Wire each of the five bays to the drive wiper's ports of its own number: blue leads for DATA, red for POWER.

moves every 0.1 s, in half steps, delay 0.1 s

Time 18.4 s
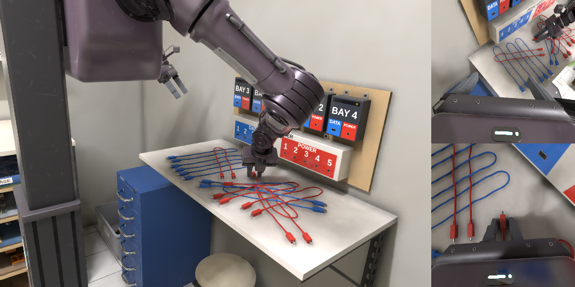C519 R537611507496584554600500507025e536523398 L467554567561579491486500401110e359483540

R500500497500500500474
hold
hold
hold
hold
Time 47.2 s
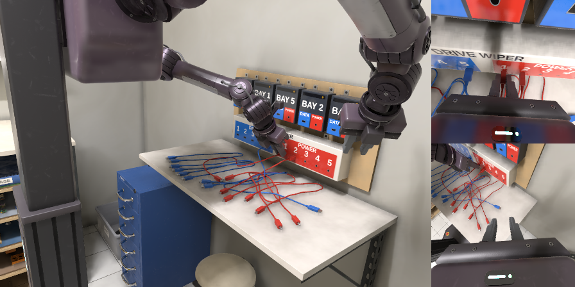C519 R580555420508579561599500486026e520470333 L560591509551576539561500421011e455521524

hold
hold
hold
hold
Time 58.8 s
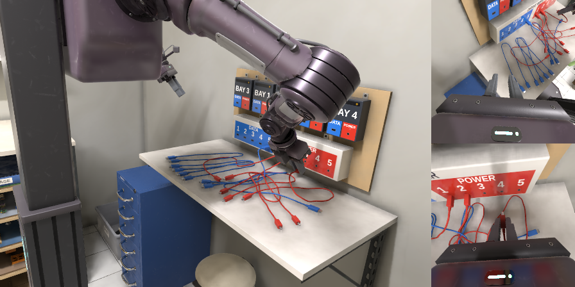C519 R569591475549579537560500420010e539514371 L467554567561579492487500401023e361473541

R539498528
R530498520
R522498514
R515498509
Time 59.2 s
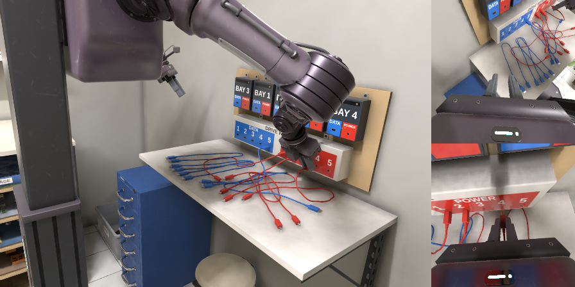C519 R577591481548580536560500420011e540515378 L467555568561579492487500401023e361473541

R514498508
R512498507e507496518
R513500510
R517500511
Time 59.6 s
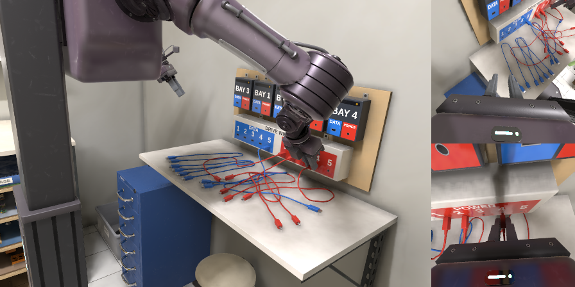C519 R579591483548580536560499420010e540515381 L467554567561579492486500401023e361473541

R519502512
R519502512503500500500
hold
hold
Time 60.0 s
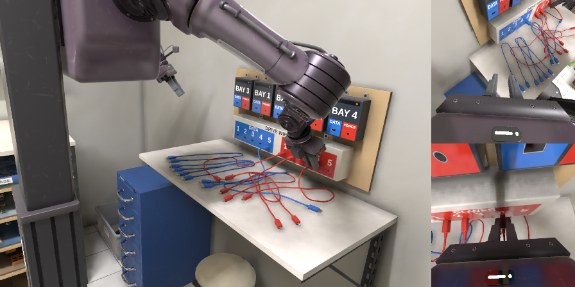C519 R580591483548580536561500420011e541515383 L466554567561579492487500401023e361473541

hold
R517502511
R520502513
hold
R519502512
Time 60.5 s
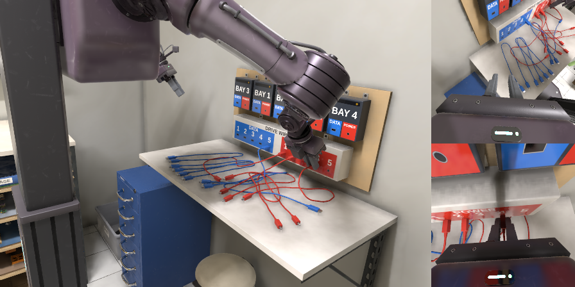C519 R580591483547581536561500421010e541515383 L466554567561579492486500401023e361473541

R511500506
R501500498
R497498498
R495498496
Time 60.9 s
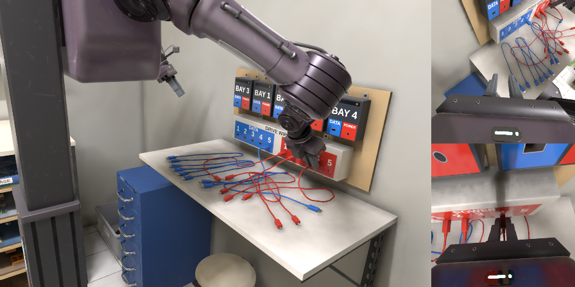C519 R580591483547580536561500421010e541515382 L467554567561579492487500401023e361473541

R495498496
hold
hold
hold
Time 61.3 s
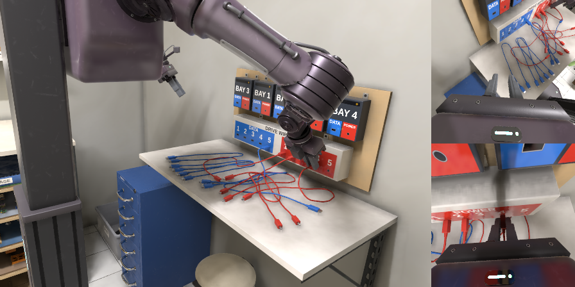C519 R580591483548580536560500420010e541515381 L467554568561579492487500401023e361473541

R495498496500500500512
hold
hold
hold
hold
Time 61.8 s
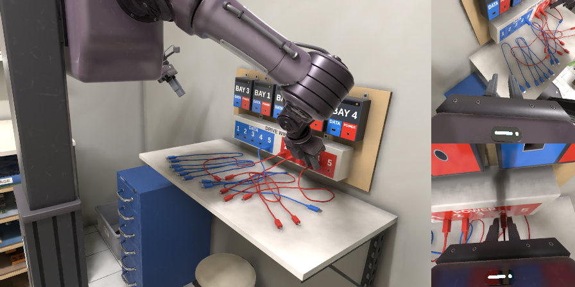C519 R580591483548580536560500420023e541515381 L467554567561579492487500401023e360473541

hold
hold
hold
hold
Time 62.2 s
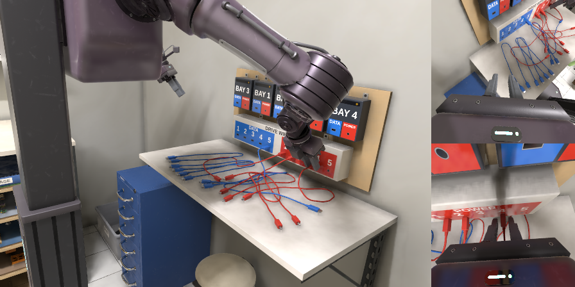C519 R580591483548580536560500420022e541515381 L467555567561579492487500401023e361473541

R492486491500500500508
R483476482500504500500
R476476469500516500500
R472482461500528500500
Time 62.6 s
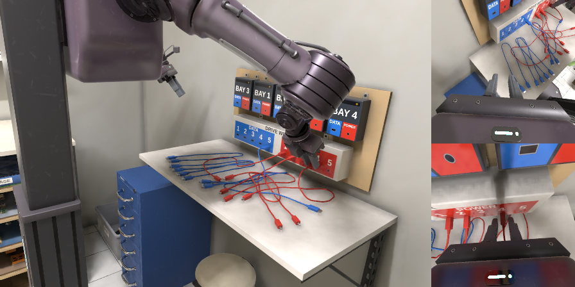C519 R578589482548580536559500420022e540515379 L467555568561579492487500401023e361473541

R473496454500542500500
R477510452500552500500e480534512
R477516452500556500500
R478518450500558500500
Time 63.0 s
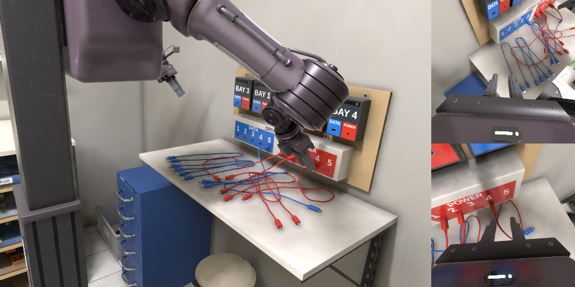C519 R572588472557580520533500406030e537519378 L467554567561579492487500401023e361473541

R476518449500558500500
R476518449501558498500
R478518447498558499500
R478518447498558499500
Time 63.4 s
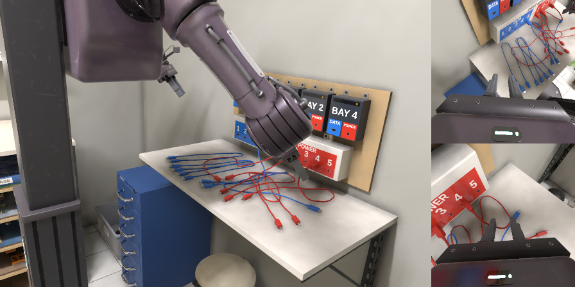C519 R567592462560580494489501401030e525533381 L467555568561579492487500401023e361473541

R476518449500556500500
R476518449500556500500
R476516449498556499500
R479516448498556499500
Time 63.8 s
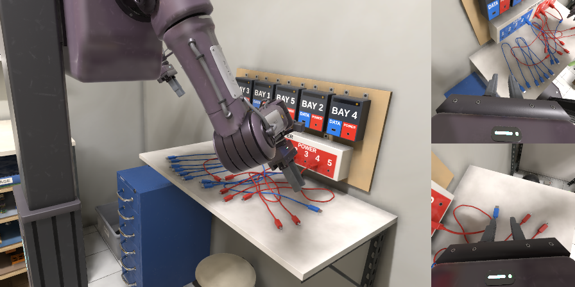C519 R563595452553580472453500412030e513543384 L467555568561579492487500401023e361473541

R480516451500554500500
R480516454500550500500
R484512465501538498500
R490508477500524500500
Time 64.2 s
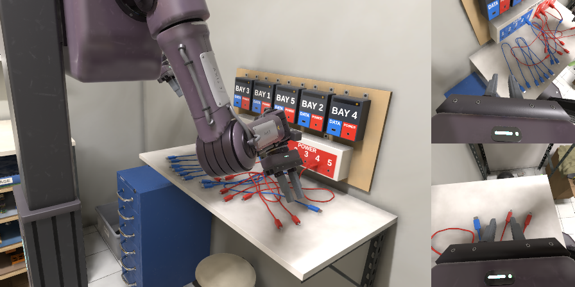C519 R558600440534580450418500443030e506546386 L467554567561579492487500401023e361473541

R496502489500512500500
R498500496
hold
hold
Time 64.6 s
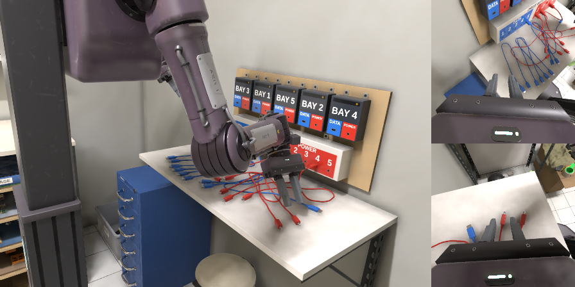C519 R556601438528580447412500453030e504547386 L467554567561579492487500401023e361473541

R500498497
hold
R501504496
R502512494498500499500
R505524491
R507538488498500499500
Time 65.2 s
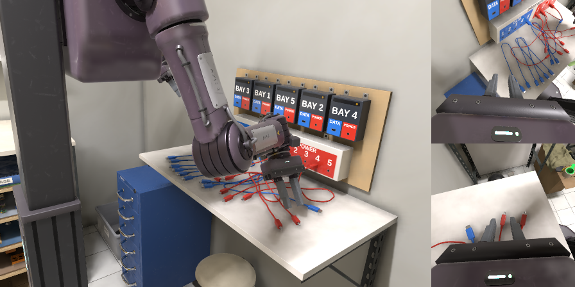C519 R556602437529579446412500453030e505547386 L467554567561579492487500401023e361473541

R507540488497500498500
R505530491
R502518494
R501506496500500500500
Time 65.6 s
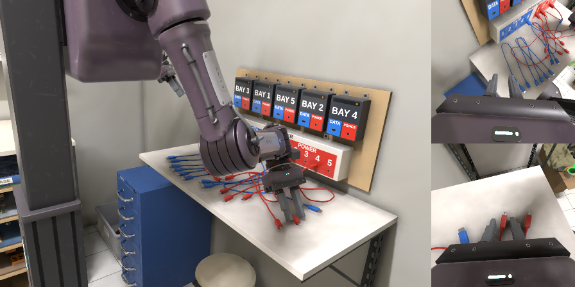C519 R558610435530578445412500453030e508545386 L467555567561579492487500401023e361473541

hold
hold
hold
R498502496500500500469
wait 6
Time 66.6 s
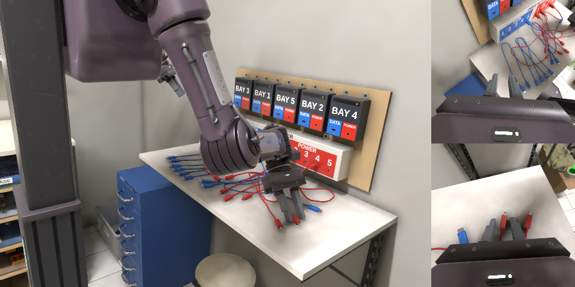C519 R558611435530577444412500453030e508545386 L467555567561579492487500401023e361473541

hold
hold
hold
hold
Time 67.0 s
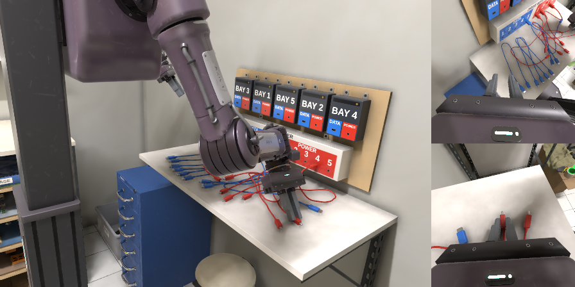C519 R558611435530577444412500453011e508545386 L467554567561579492487500401023e361473541

hold
hold
hold
hold
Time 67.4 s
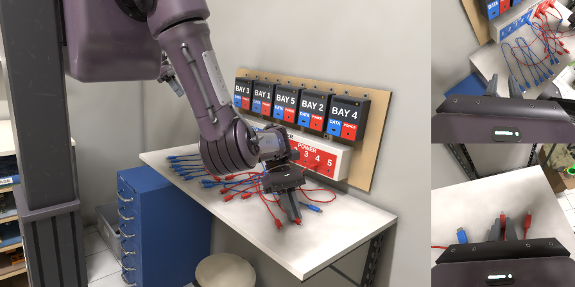C519 R558611435530578444412500453011e508545386 L467554567561579492487500401023e361473541

hold
R501486498
R502470501500494500500
R504458508500482500500
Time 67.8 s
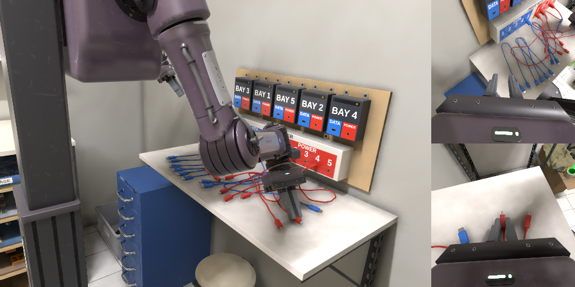C519 R558609435530578444412500453011e507545386 L467555568561579492487500401023e361473541

R508458516500468500500
R513468523500454500500
R515478527500446500500
R515484529500444500500
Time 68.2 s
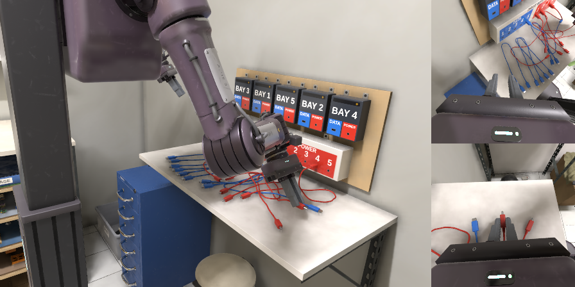C519 R560601440544577455429500430011e509544382 L467554567561579492486500401023e361473541

R515484529500444500500
R515484529500444500500
R515484532502444501500
R514484531502442501500
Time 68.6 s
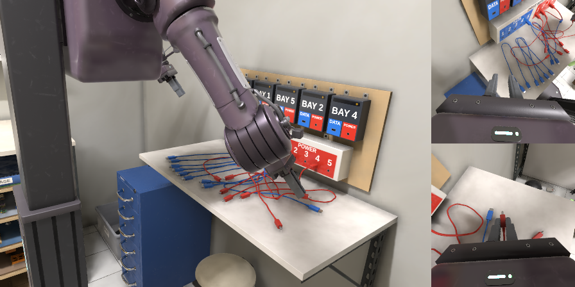C519 R563598446558577474460500408010e518537376 L467554567561579492487500401023e361473541

R514484531500442500500
R515484529500444500500
R514484528502444501500
R514486528502444501500
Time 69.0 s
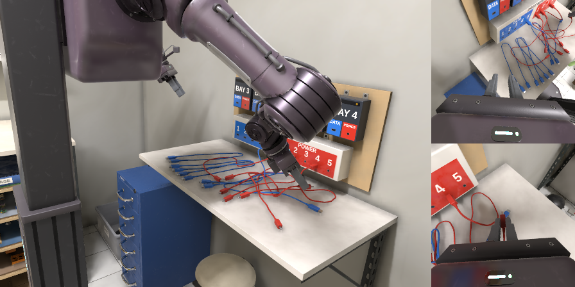C519 R567594455564577505508500400010e533521371 L467555567561579492487500401023e361473541

R514486528500444500500
R514486528500444500500
R515488529500450500500
R514494524500464500500
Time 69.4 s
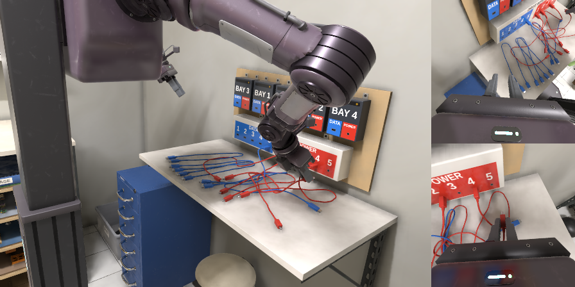C519 R570591461556577530548499413010e540506366 L467554567561579492487500401023e361473541

R512498514502478501500
R506500505
R502500501500498500500
hold
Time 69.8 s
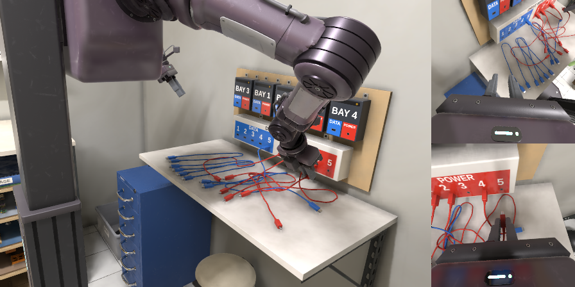C519 R572591464550577538560500420010e541504365 L467554567561579492487500401023e361473541

hold
hold
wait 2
R520500510498500503500
R538500522495500506500
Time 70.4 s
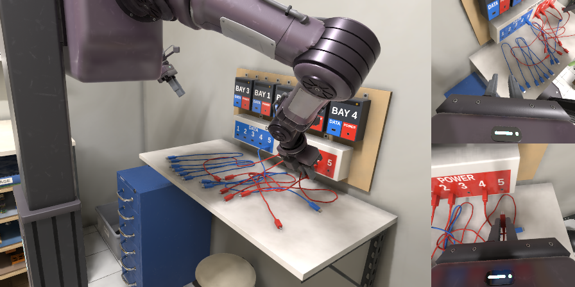C519 R572591465551577538560500420010e541504365 L467554567561579492487500401023e361473541

R545498527
R540498526
R530498520
R521496516
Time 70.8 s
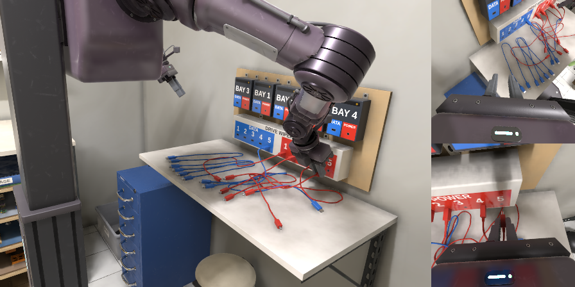C519 R581591470548580536560500420010e543506372 L467555568561579492487500401023e361473541

R515496509
R514498508
R514500508
R515502509e505498519
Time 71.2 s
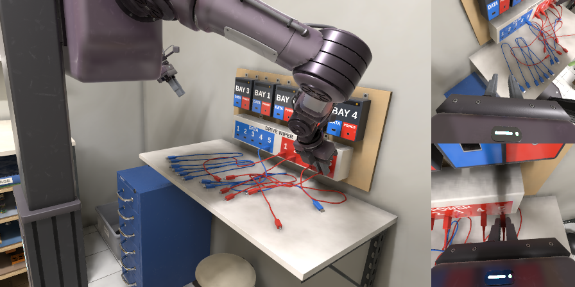C519 R585591473548580536560500420010e544507375 L467554567561579492487500401023e361473541

R519502512
R522504514
R520504513
hold
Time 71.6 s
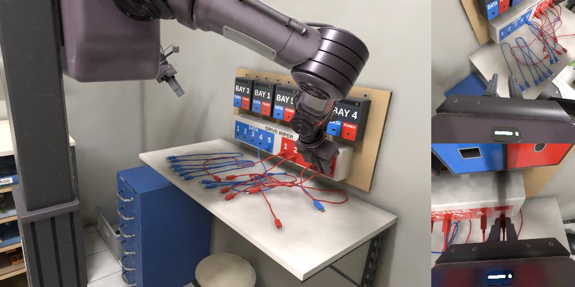C519 R587591474548580536561499420011e544507378 L466554567561579492486500401023e361473541

hold
R508502503
R501500498
R498500496
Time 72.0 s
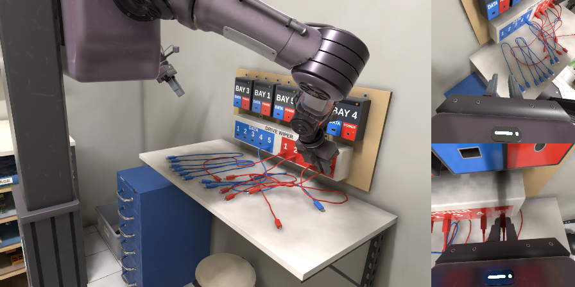C519 R587591474548580536560499420010e544507378 L467554567561579492487500401023e361473541

R495500496
R495500496
hold
hold
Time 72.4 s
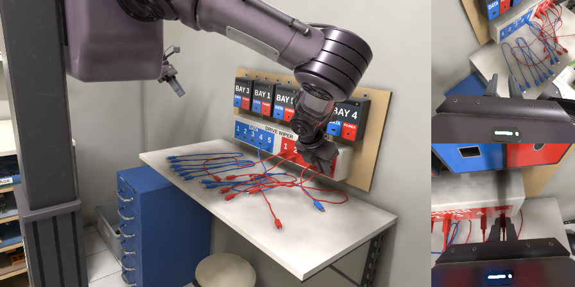C519 R587591474549580536560500420010e544506377 L467555568561579492487500401023e361473541

hold
R495500496502500501512
hold
hold
hold
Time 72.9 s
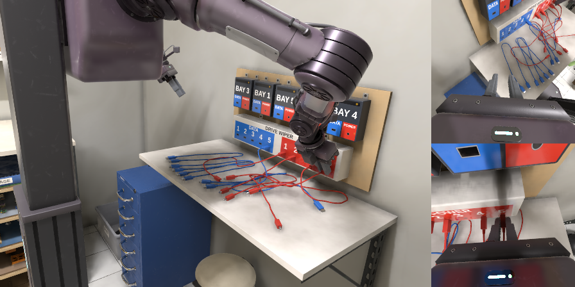C519 R587591474549579537560500420010e544506376 L467554567561579492487500401023e361473541

hold
hold
R500498497
hold
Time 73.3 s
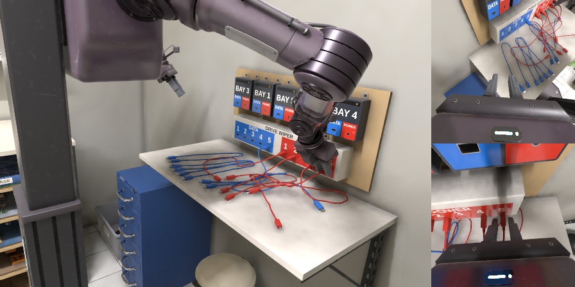C519 R586591474548579537560500420022e544506376 L467554567561579492487500401023e361473541

hold
hold
hold
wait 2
R492488494500498500503
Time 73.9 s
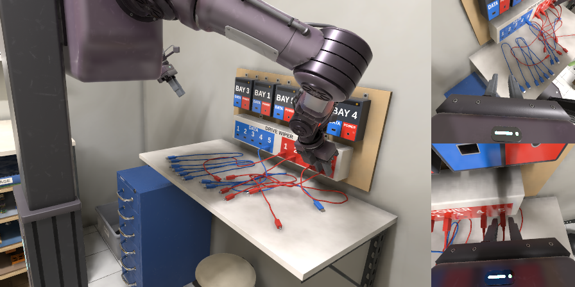C519 R586591474548579537560500420022e544506376 L467554567561579492487500401023e361473541

R484478488500496500500
R472472484500486500500
R463476482499472502500
R461488485497458500500
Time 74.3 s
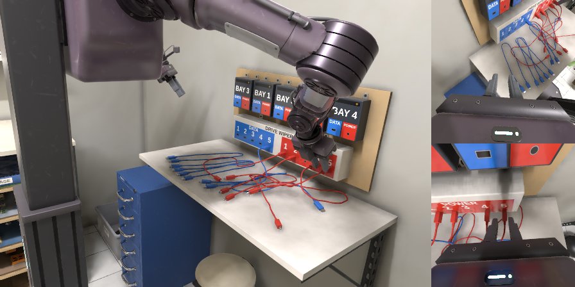C519 R582587472545580540567500425025e544504372 L467555568561579492486500401023e361473541

R459502491500448500500
R459508494500444500500
R459510494499444502500e501484488
R459508494499444502500
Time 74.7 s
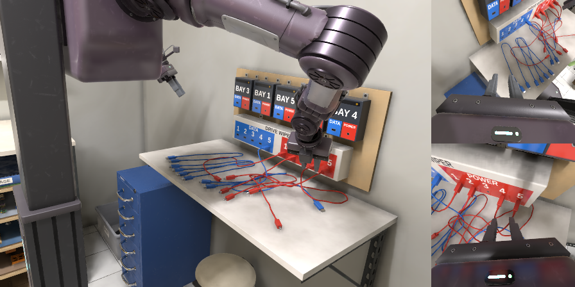C519 R574587470529580552588500452025e542500365 L467554567561579492487500401023e361473541

R459508494499442502500
R458510493499442502500
R461508492500444500500
R459508494498444499500
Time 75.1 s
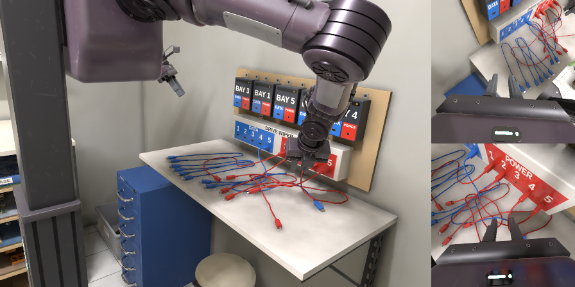C519 R564589469500581559600500499025e543498364 L467554567561579492487500401023e361473541

R459510494497444500500
R459508494497444500500
R459508494500444500500e519494548
R459508494500444500500
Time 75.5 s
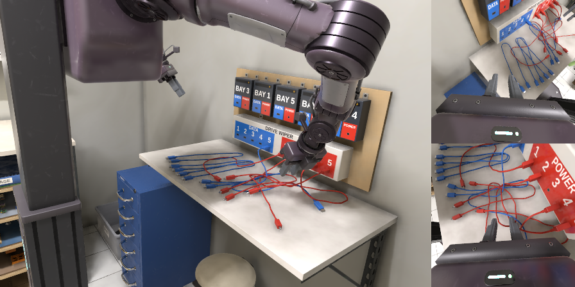C519 R556591468479582554593500536025e545498369 L467554567561579492487500401023e361473541

R459508494498442499500
R458508493498442499500
R459508494498444499500
R459510494498444499500
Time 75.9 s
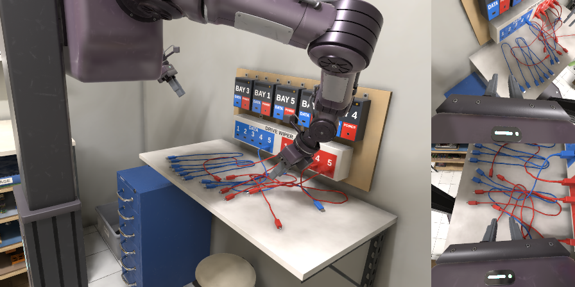C519 R546594467456582537565500576025e549496381 L467554567561579492487500401023e361473541

R459508494498444499500
R458508493500444497500
R458508493501442498500
R459508491500442500500e493486584
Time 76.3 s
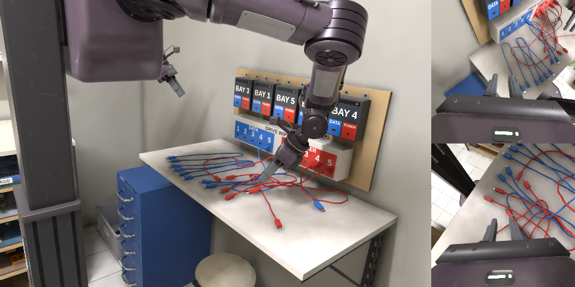C519 R537596466446583515526500596025e550495396 L467555567561579492487500401023e361473541

R461508492498444499500e489484585
R459510494500444497500
R458510493500444497500
R461508492501444498500
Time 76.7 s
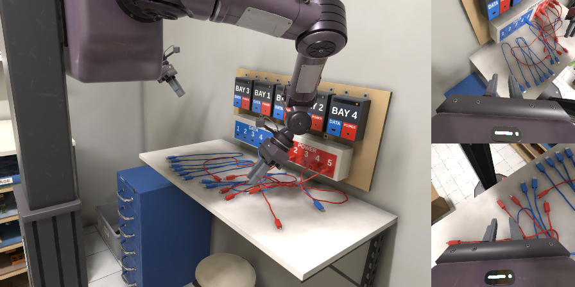C519 R528598465446583490483500598025e549492413 L467555568561579492487500401023e360473541

R461508492500444500500
R461508492500446500500
R465506493501450498500
R474504495501464498500
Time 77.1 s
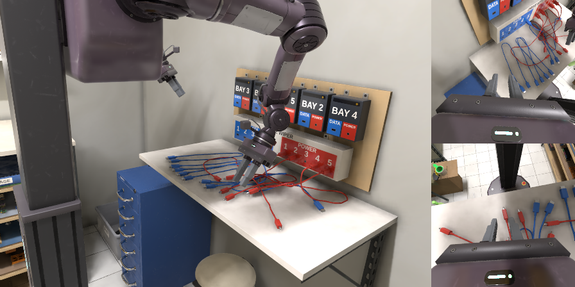C519 R520600464455584469444500583025e543490428 L467555568561579492487500401023e360473541

R482504494500478500500
R492502494500488500500
hold
R497498498
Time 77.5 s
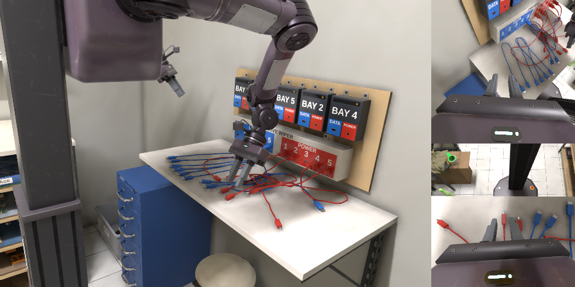C519 R516601464460584463432500573025e539490435 L467555568561579492487500401023e360473541

R497500498500500500500
hold
hold
R498506496
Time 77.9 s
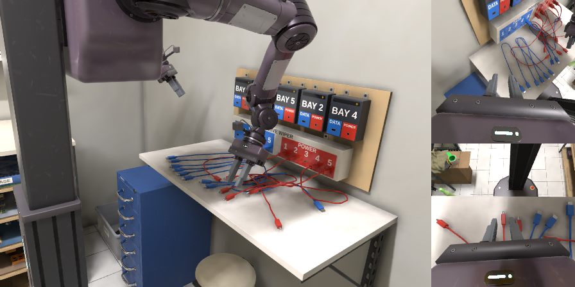C519 R516601464461584462431500573025e539490435 L467554567561579492486500401023e361473541

R495518494499500502500
R492532491498500503500e483538509
R492540491498500503500
R492536491498500503500
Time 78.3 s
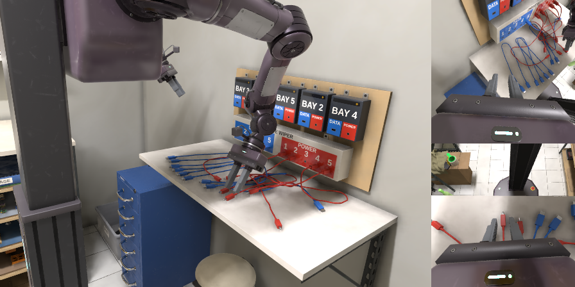C519 R515606463459583461432500573025e538494436 L467554568561579492487500401023e360473541

R495524494
R498510496499500502500
hold
hold
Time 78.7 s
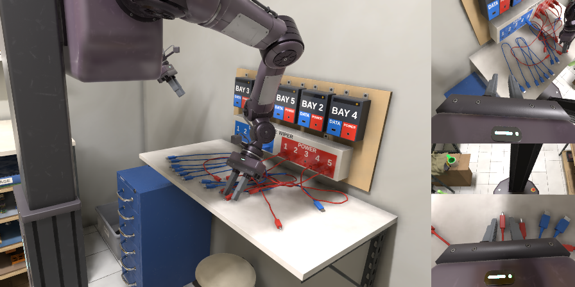C519 R514611462458581460431500573025e534499438 L467555567561579492487500401023e361473541

hold
hold
R500500497501500498474
hold
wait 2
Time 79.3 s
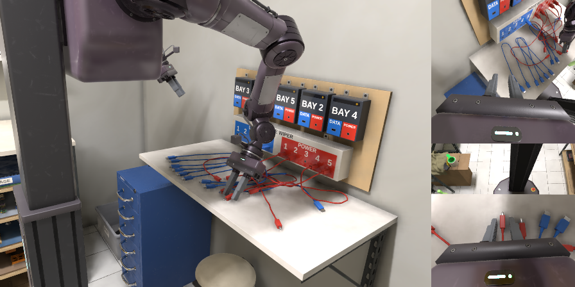C519 R514611462458582460431500573025e534499438 L467554567561579492487500401023e361473541

hold
R499500494500500500500
hold
hold
